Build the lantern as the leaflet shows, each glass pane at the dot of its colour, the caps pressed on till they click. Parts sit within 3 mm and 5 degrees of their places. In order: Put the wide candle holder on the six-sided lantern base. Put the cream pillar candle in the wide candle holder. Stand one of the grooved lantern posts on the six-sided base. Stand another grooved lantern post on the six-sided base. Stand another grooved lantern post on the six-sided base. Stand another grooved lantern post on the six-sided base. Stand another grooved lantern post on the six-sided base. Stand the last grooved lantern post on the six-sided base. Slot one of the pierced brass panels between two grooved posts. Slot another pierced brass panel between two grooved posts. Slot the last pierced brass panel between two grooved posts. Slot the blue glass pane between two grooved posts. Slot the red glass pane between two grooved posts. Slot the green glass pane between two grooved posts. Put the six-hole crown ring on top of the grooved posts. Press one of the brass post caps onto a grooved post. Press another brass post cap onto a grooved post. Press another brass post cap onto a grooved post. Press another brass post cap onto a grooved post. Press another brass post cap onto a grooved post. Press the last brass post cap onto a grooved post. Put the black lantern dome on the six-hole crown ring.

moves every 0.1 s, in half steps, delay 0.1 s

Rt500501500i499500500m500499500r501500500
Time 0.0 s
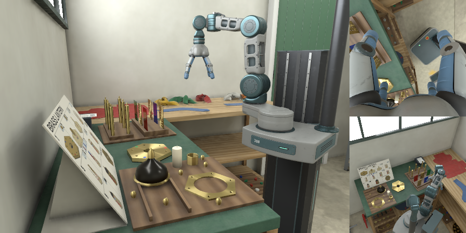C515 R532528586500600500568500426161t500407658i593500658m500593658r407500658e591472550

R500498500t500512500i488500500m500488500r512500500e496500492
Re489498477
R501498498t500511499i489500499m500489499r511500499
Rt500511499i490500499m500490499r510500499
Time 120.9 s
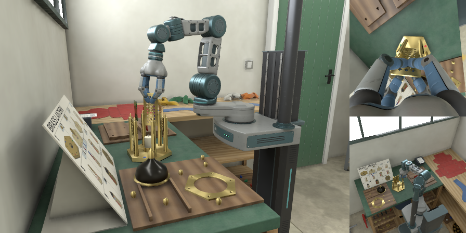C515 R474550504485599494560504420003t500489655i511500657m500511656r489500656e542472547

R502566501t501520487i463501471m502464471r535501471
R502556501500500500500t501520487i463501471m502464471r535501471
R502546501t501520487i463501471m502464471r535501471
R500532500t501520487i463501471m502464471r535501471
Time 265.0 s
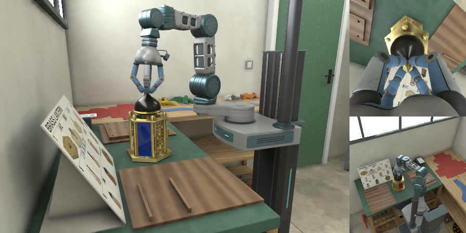C515 R473535489491599490504490401016t500483655i517500655m500517655r482500655e533471543

R502510501497500501500
R499508502
R499508502
R500510500
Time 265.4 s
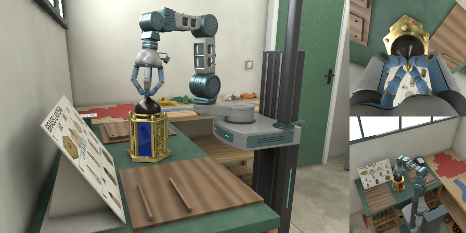C515 R473537489491599488504489401016t500482655i517500655m500517655r482500655e533471543

R502510501
R500510500
R500510500
R500510500
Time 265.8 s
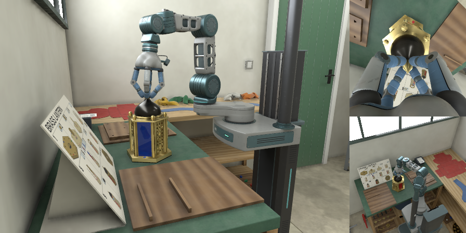C515 R473539489491599488504489401016t500482655i517500655m500517655r482500655e533471544

R502510501
R502512501
R500498500
hold
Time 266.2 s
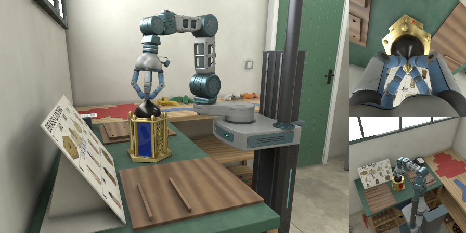C515 R473540489490599488504488401016t500483655i517500655m500517655r482500655e533471544

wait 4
R500500500t500506497i487500493m500487493r512500493
Rt500501500i499500500m500500499r501500500
Rt500498500i502500500m500502500r498500500
Rt500496500i504500500m500504500r496500500
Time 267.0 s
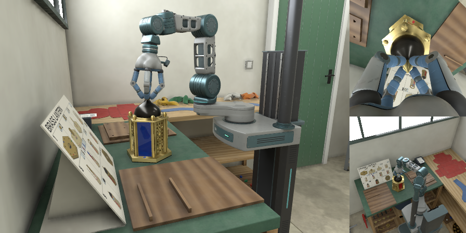C515 R473540489491599488504489401019t500481656i518500656m500519656r481500655e533471543

Rt500489500i510500500m500510500r490500500
Rt500488501i512500501m500512501r488500501
Rt500491502i510500502r491500502
Rm500505501
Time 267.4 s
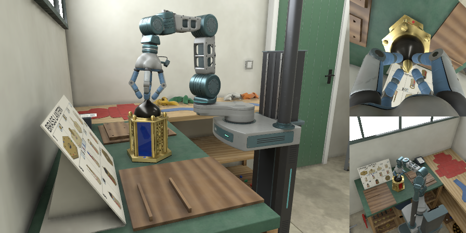C515 R473540489491599488504489401040t500470656i529500656m500529656r471500656e533471543

R500494500t500492501i509500501m500509501r491500501
R500484500
R501468503t500494500
R501450503i503500500r497500500
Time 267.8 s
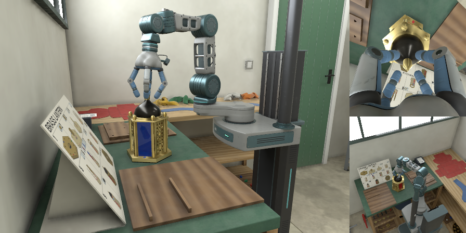C515 R473538489491599488504489401057t500462657i537500657m500537657r463500657e533471543

R498446518500504500500
R494460547500512500500
R491476575500520500500
R491490592500524500500
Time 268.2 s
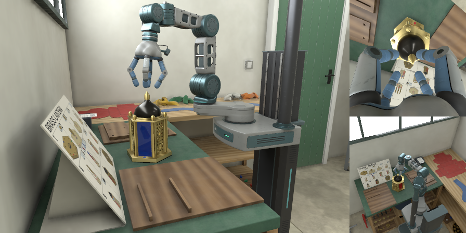C515 R472528496490599489498488401060t500460657i539500657m500539657r461500657e535471545

R492498597501524498500
R490500596501524498500
R489500592500524500500
R492500584500522500500
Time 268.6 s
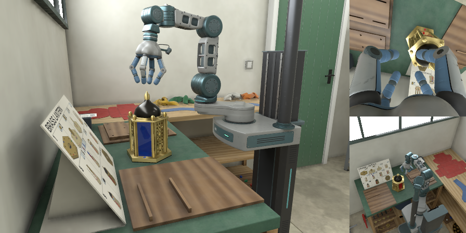C515 R470527516489599490480488403060t500460657i539500657m500539657r461500657e540471553

R494500566500516500500
R496500543500512500500
R497500522
R499498508
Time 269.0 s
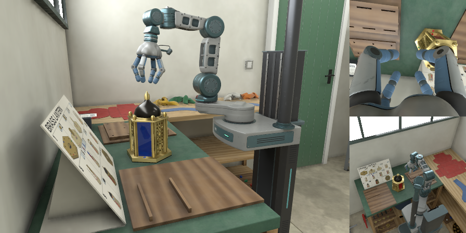C515 R469528528487599491470488406060t500460657i539500657m500539657r461500657e544471558

hold
hold
hold
hold
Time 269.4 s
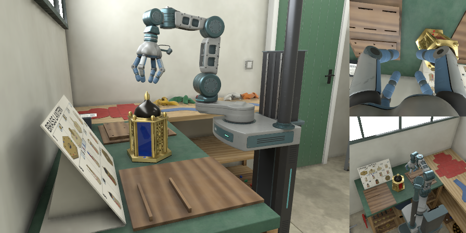C515 R469527529487599491470488405060t500460657i539500657m500539657r461500657e544471558

hold
hold
hold
hold
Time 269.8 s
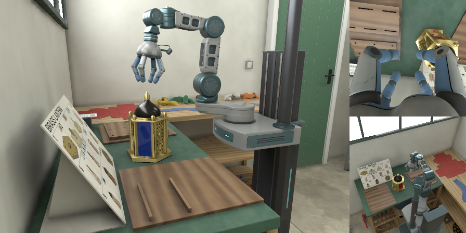C515 R469527529487599491470488405060t500460657i539500657m500539657r461500657e544471558

done
